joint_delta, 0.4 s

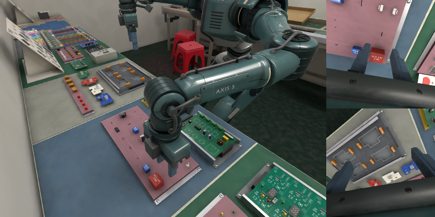R joints 98 14 -83 80 -84 100 -113, 485 -22 205, 0 0 -100, 0 100 0, 110. L joints 83 63 -86 60 88 -87 17, 508 531 69, 1 0 -100, -34 94 0, 39. Torso joints 337. Base. Camera 572 768 454, -20 -75 -63, -96 29 -4

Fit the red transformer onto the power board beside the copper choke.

L489414506346495515432500
